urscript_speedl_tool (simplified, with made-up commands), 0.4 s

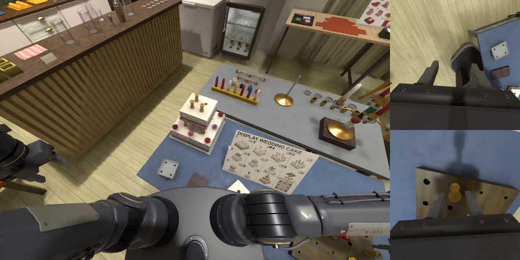R 762 771 -100, 0 100 0, -21 0 -98, 41. L -448 448 143, 0 100 0, 80 0 59, 66. Base. Head -1 56. Camera 827, 0 83 56, 100 0 0

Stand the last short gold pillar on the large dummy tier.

right: speedl(in_tool([-0.001, 0.000, 0.052, 0.00, 0.00, 0.00]), a=5)
right: rq_move(159)
left: speedl(in_tool([0.000, 0.000, 0.000, 0.00, 0.00, 0.00]), a=5)
left: rq_move(102)
set_base([0.000, 0.000, 0.000])
set_head([0.00, 0.00])
